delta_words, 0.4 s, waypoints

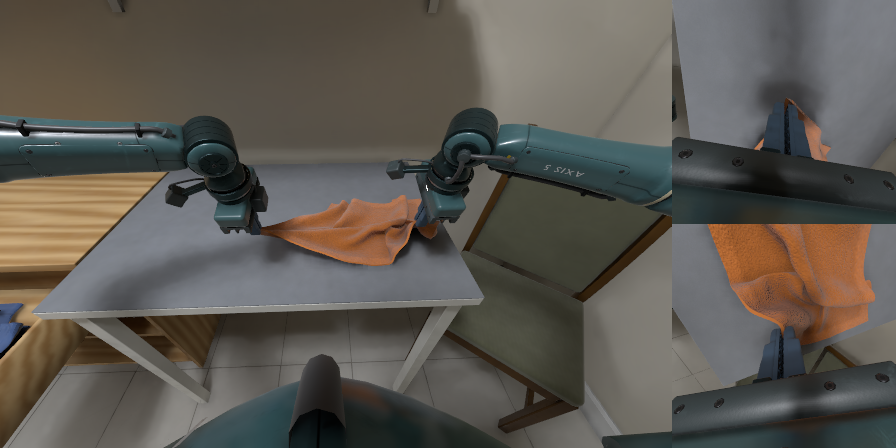R 182 325 384, -1 95 30, -4 -30 95, 3. L -168 330 363, -1 95 30, -4 -30 95, 3. Base. Head -3 41. Camera 605, 0 66 75, 100 0 0

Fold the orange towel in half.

R left 5 up 4 tipaway 0 close 1 L left 12 up 5 tipaway 0 close 1 B500500500
